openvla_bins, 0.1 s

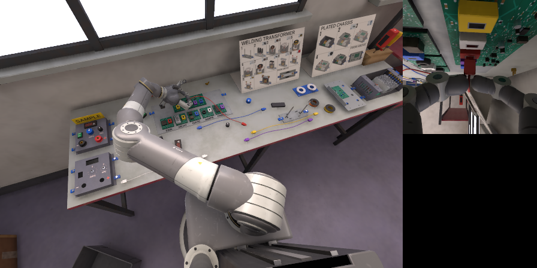R -67 -200 1037, 72 6 69, -35 -82 45, 2, tips 0 -14 156, 30 125 156, 0 12 160, -30 124 157. Base. Camera 853, 0 -50 -87

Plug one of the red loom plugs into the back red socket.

128 128 128 128 128 128 7 128 128 128 128 128 128 128 128 128 128 128 128 128 128 128
